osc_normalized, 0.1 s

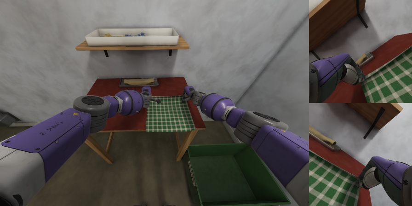R 699 -232 54, 43 2 -90, 90 3 43, 0, tips 14 39 125, 18 50 125, 4 49 126, -12 47 122. L 692 45 54, 43 2 -90, -90 -3 -43, 0, tips 15 -44 124, 22 -51 125, 4 -51 126, -13 -47 122. Base. Head 0 46. Camera 104 0 581, 70 0 -72, 0 -100 0

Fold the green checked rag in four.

[-0.024, 0.003, 0.024, 0.000, 0.000, 0.000, 1.00, 0.000, 0.000, 0.000, 0.000, 0.000, 0.000, 0.000, 0.000, 0.000, 0.000, 0.000, 0.000, -0.025, -0.001, 0.022, 0.000, 0.000, 0.000, 1.00, 0.000, 0.000, 0.000, 0.000, 0.000, 0.000, 0.000, 0.000, 0.000, 0.000, 0.000, 0.000, 0.000, 0.000, 0.000, 0.000, 0.000]
